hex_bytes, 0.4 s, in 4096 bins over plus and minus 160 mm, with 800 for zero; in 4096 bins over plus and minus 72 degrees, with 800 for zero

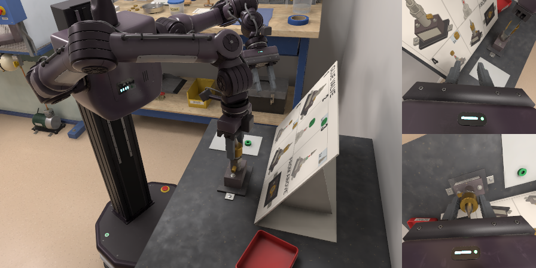R 54 556 670, 0 100 -1, 50 1 87, 43. L 167 489 880, 14 71 -69, -98 0 -20, 36. Base. Camera 670, -4 60 80, 100 7 0

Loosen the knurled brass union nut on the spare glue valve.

7FC7FD7FE7F77FF7FCF9F800800800800800800ACB800800800
